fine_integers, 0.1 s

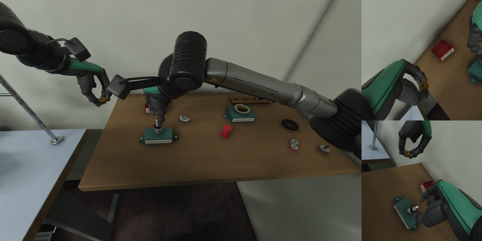R 485 4 966, 6 3 -100, 91 40 7, 15, tips 15 25 124, 15 68 125, 6 44 74, -10 40 66, -22 39 60. L 554 162 988, 0 1 -100, -93 37 0, 16, tips 15 -31 124, 24 -61 125, 7 -62 125, -10 -43 56, -22 -42 51. Base. Camera 178 -13 1231, 72 -13 -68, -15 -99 3
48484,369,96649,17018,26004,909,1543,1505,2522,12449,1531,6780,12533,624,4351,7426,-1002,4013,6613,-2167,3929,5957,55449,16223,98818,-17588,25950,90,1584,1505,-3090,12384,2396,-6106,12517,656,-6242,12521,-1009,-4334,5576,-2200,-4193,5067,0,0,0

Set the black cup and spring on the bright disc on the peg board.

49143,317,94738,17023,26004,906,1578,1520,2484,12444,1508,6794,12534,616,4358,7495,-933,4025,6616,-2072,3944,5921,55460,16218,98819,-17587,25951,95,71,1639,-4427,11975,2259,-5381,12296,626,-5532,12221,-1040,-4275,5599,-2144,-4152,5098,-5,6,1
